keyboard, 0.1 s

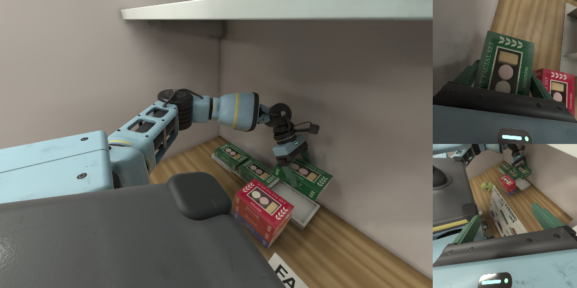R 255 68 -208, -21 58 79, 96 -1 26, 110. L 278 402 374, 43 76 -50, -76 0 -65, 96. Base. Head 59 37. Camera 558, 0 60 80, 100 0 0

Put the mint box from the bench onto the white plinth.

L> a1 f13 i1 x12
